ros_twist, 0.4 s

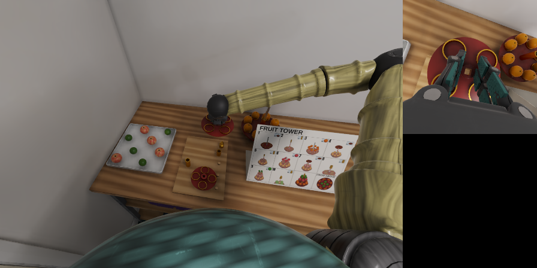R 701 -231 219, 53 -21 -82, -37 -93 0, 28. Base. Head -13 50. Camera 126 -17 818, 63 -14 -76, -22 -98 0

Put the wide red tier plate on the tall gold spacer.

twist: {linear: {x: 0.022, y: -0.158, z: 0.201}, angular: {x: 0.00, y: 0.00, z: 0.00}}
gripper: {position: 0.000}
cmd_vel: {linear: {x: 0.000, y: 0.000}, angular: {z: 0.000}}
head: {pan: 0.00, tilt: 0.00}
